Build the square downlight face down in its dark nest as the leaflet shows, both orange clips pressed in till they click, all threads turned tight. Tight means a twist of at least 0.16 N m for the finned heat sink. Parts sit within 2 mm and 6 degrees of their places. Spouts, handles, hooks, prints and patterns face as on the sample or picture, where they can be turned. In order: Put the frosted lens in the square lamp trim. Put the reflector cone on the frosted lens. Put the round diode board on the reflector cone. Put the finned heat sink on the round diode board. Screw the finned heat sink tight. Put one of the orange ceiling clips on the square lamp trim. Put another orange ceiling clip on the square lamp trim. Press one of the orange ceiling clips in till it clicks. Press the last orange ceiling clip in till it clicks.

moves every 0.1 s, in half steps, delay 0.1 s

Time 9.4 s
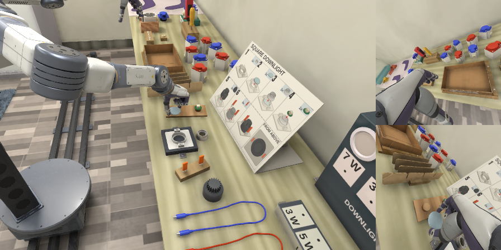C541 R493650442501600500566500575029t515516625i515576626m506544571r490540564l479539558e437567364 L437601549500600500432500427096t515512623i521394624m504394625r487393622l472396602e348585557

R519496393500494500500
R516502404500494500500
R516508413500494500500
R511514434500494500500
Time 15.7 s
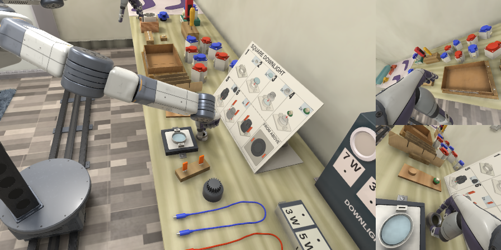C541 R519659422501600500531499595020t515522624i515571626m506544570r490541563l479540557e445574377 L437601549500600500432500426096t515512623i521394624m504394625r487393622l472396602e348585557

Rl500500499
R500492500r500500499
R499478501
R493462498500508500500
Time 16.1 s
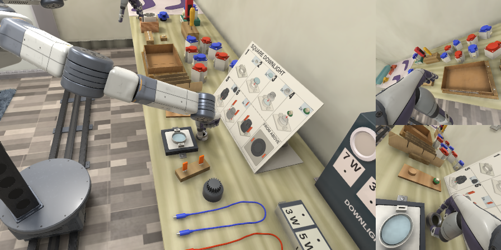C541 R519657422501600500531499595020t515522624i515571625m506544569r490541562l479540556e445573376 L437601549500600500432500426096t515512623i521394624m504394625r487393622l472396602e348585557

R479450492500522500500
R458450482500534500500
R434458475500538500500
R421474470500538500500
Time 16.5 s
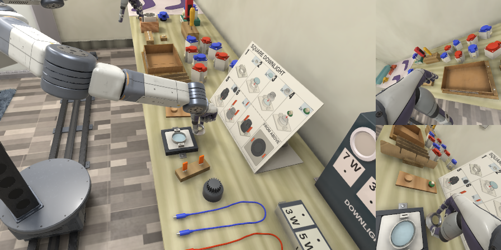C541 R514649420501600500545500589020t515522624i515571625m506544569r490541562l479540556e439569368 L437601549500600500432500427096t515512623i521394624m504394625r487393622l472396602e348585557

R423492471501538501500e432470435
R438508479501538501500e451478458
R458518485501538501500
R476518492501530501500
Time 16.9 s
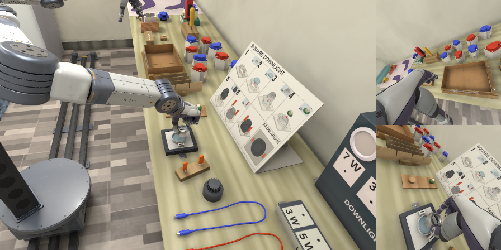C541 R500648414501600500567500574020t515522624i515571625m506544569r490541562l479540556e426562354 L437601549500600500432500427096t515512623i521394624m504394625r487393622l472396602e348585557

hold
hold
hold
R500500500
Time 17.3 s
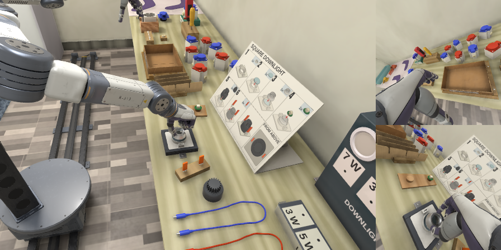C541 R498650414500600500574500567020t515522624i515571625m506544569r490541562l479540556e425560353 L437601549500600500432500426096t515512623i521394624m504394625r487393622l472396602e348585557

hold
R499506501
R499512501
R500516500
R500516500
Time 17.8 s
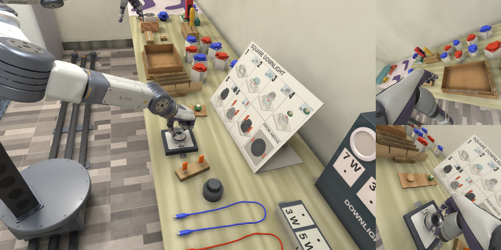C541 R498651414500600500574500567020t515522624i515571625m506544569r490541562l479540556e425560354 L437601549500600500432500426096t515512623i521394624m504394625r487393622l472396602e348585557

R500514500
R501512501t500503500i501497500
Rt500501500i500499500
Rt500499500i500501500
